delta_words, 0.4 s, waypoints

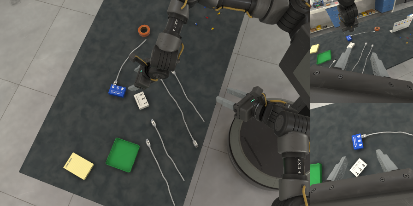R -184 1196 558, -56 81 16, 28 1 96, 74. L 154 1044 414, -72 42 55, 69 33 65, 50. Camera 1343, -8 93 35, 100 8 0

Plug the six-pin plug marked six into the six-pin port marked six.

R right 7 up 8 away 1 cw 1 tipright 1 L right 0 tipaway 0
